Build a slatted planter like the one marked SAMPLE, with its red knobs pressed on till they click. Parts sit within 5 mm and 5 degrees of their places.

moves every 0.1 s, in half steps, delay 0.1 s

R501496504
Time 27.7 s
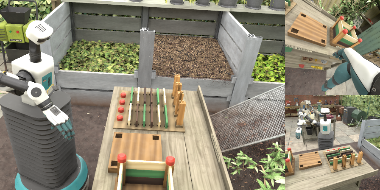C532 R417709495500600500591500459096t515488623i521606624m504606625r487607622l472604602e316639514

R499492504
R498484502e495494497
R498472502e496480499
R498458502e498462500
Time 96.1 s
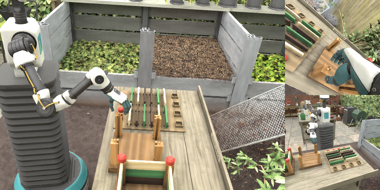C532 R481706538498600500600502500053t515513624i521581625m504581625r487581622l472583609e391700530

hold
hold
R507496522t500507500i500494500m500494500r500494500l500495500
R518500545500498500500t500512500i500488500m500488500r500488500l500489500
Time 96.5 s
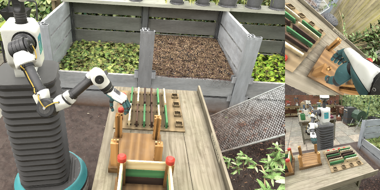C532 R481706539498600500600502500052t515513624i521580625m504580625r487581622l472582609e391700530

R531518573500494500500t500504500i500495500m500495500r500495500l500495500
R538540590500492500500t500506499i500498500r500496500l500496500
R541554598500492498500t500503500i500497500m500497500r500497500l500496500
R541556596498492498500l500496500
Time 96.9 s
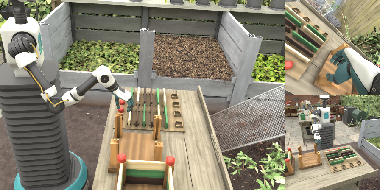C532 R488711553498600501600502504036t515522624i521573625m504574625r487572622l472574609e397705547

R541556594498492498500t500502500
R541556596500492498500t500507499i500497500
R541556598500492498500t499500500i500501500
R541556598500492498500t500506499i500497500m500498500
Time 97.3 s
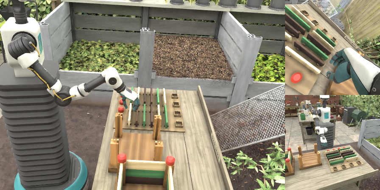C532 R496723571498600500600502509026t515527624i521568625m504569625r487569622l472571609e400707568

R541554596500492498500t500498500i500500501m500499500
R538556592500492496500
R530556575t500497501i500501500
R518552549500496498500
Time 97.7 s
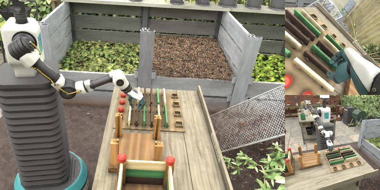C532 R504735589499600500599501514027t515526624i521568626m504568625r487569622l472571609e403704583

R507532524
hold
R498498502
R498496500
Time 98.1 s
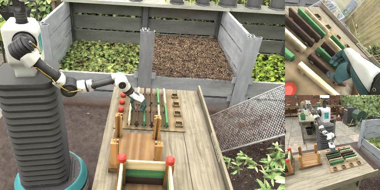C532 R506741594500600500599500516028t515526624i521568625m504568625r487569622l472571609e404702586

hold
R498508500t500506500i500495500m500495500r500495500l500495500
R498526500
R496544500t500505500i500495500m500495500r500494500l500495500
R498548500t500505500i500495500m500495500r500494500l500494500
